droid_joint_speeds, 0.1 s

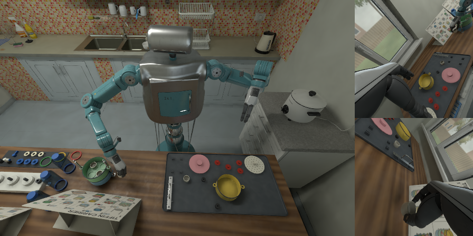R joints 6 62 -21 110 53 -44 -17, 435 -355 103, 17 -19 -97, 75 66 0, 18, tips 15 24 124, 16 69 125, 7 45 63. L joints 14 67 32 136 94 -100 13, 319 340 402, 0 0 -100, -88 48 0, 96, tips 15 12 123, 21 -106 124, 4 -106 125. Torso joints 390. Base. Camera 849 -72 991, -67 8 -74, 12 99 0

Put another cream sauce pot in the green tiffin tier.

[0.17, 0.29, 0.11, 0.04, 0.45, -0.12, -0.11, 0.97, 0.000, 0.000, 0.000, 0.000, 0.000, 0.000, 0.000, 0.000, 0.000, 0.00, -0.01, 0.01, 0.00, 0.00, -0.01, -0.01, 0.00, 0.000, 0.000, 0.000, 0.000, 0.000, 0.000, 0.000, 0.000, 0.000, 0.000, 0.000, 0.000, 0.00]
